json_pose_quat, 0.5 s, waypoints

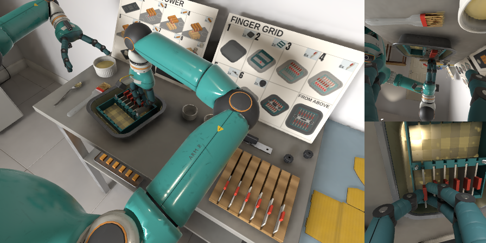R 518 -80 70, 2 6 -100, 47 88 6, 1, tips 0 -10 145, 12 9 146, -12 8 146. L 604 164 123, -41 -77 -49, 90 -44 -6, 126, tips 0 75 146, 12 -73 146, -12 -73 146. Camera 68 -328 594, 61 15 -78, 29 -96 4
{"right": {"position": [0.518, -0.080, 0.070], "rotation": [0.003, 0.241, 0.970, 0.031], "gripper": 0.001, "thumb": [0.000, -0.010, 0.145], "index": [0.012, 0.009, 0.146], "middle": [-0.012, 0.008, 0.146]}, "left": {"position": [0.604, 0.164, 0.123], "rotation": [0.247, 0.725, 0.467, -0.443], "gripper": 0.126, "thumb": [0.000, 0.075, 0.146], "index": [0.012, -0.073, 0.146], "middle": [-0.012, -0.073, 0.146]}}

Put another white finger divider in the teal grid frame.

{"right": {"position": [0.519, -0.081, 0.063], "rotation": [0.003, 0.240, 0.970, 0.031], "gripper": 0.000, "thumb": [0.000, 0.000, 0.140], "index": [0.012, 0.001, 0.143], "middle": [-0.012, 0.001, 0.144]}}
